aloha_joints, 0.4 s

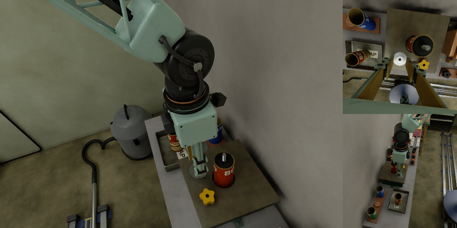R joints -14 43 100 0 38 -166, 805 189 160, 0 0 -100, 1 -100 0, 42. Torso joints 146. Base. Camera 743 -104 659, 6 71 -70, 95 -24 -17
[-0.240, 0.744, 1.737, -0.004, 0.660, -2.905, 0.24, 0.146, 0.000, 0.000, 0.000]

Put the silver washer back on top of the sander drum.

[-0.240, 0.772, 1.747, -0.004, 0.621, -2.905, 0.22, 0.146, 0.000, 0.000, 0.000]
